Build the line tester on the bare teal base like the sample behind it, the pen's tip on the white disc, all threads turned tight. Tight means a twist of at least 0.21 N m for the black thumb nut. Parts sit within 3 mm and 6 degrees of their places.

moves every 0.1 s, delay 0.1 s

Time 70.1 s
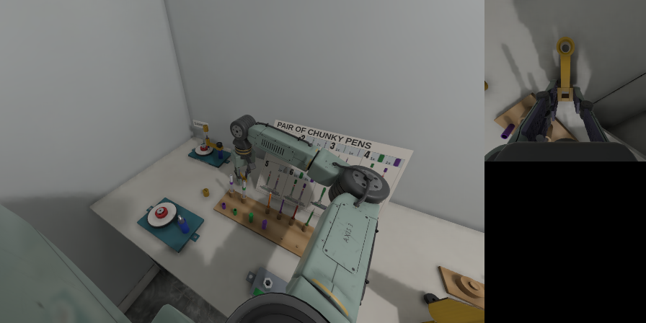C540 R500625374500600500591500541025e567574313

R459470481500486500500
R461474470500484500500e484484510
R466479461500483500500e492484504
R468483455500482500500e494475500
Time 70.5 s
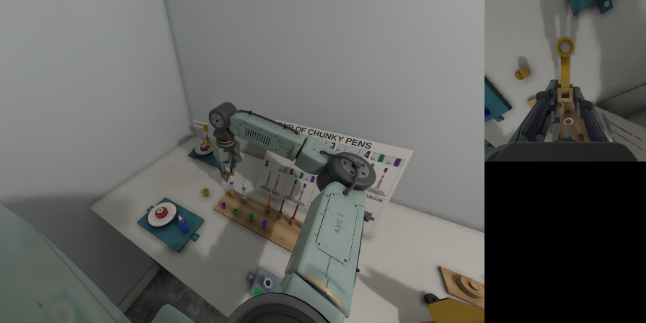C540 R485614366500600501582499557025e560569318

R470487453499482500500e493478500
R470487453499483500500e490485503
R470488453499484501500e486491506
R469488452499485501500e482491508
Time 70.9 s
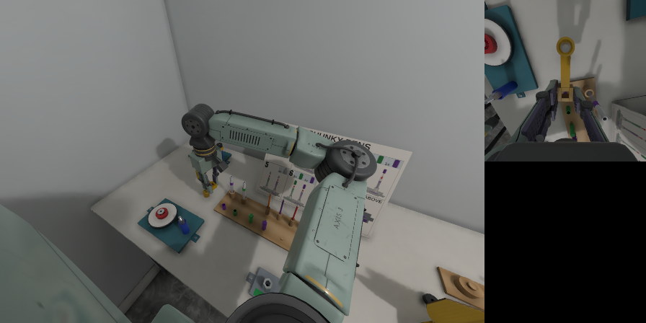C540 R471608347500600501564499577025e556561319

R469489452499487500500e478490510
R470491455499492500500e476490510
R473494460e477489508
R481499471499499501500
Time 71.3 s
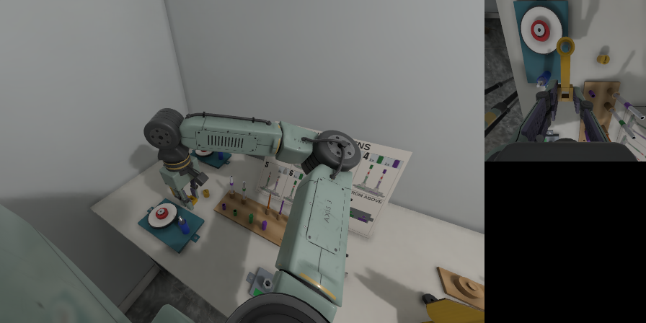C540 R459603327500600501550499587025e548557322

R489502483
R495503493
R498503498
hold
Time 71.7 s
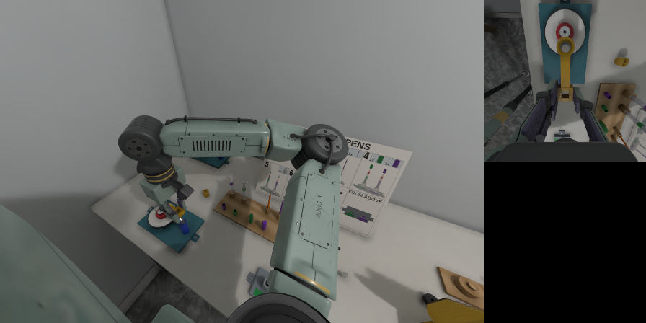C540 R453603318500600500549500587025e542555324

R500501500
hold
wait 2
R500503500
R500506500
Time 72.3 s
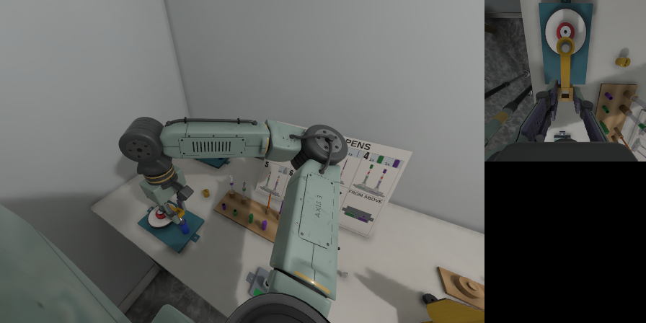C540 R453604318499600500549500587025e542555324

R500508500
R500508500
R500508500
R500509500
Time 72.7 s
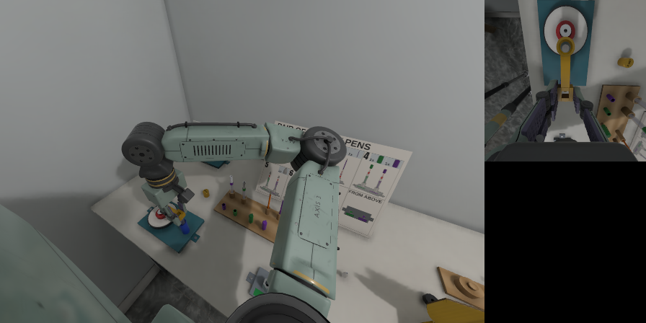C540 R453607318500600500549500587025e543557325

R500512500
R500514500
R500512500
R500509500
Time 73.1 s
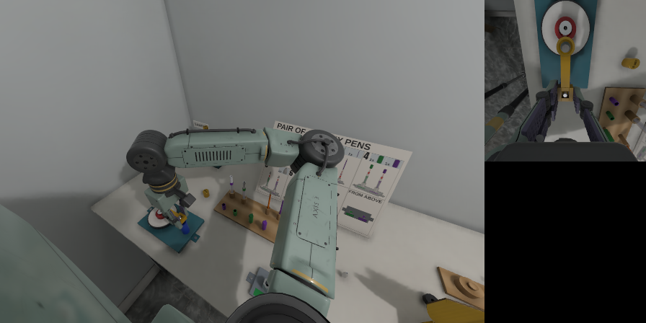C540 R453612318500600500549500587025e543559325

R500505500
hold
hold
R500501500500500499516
hold
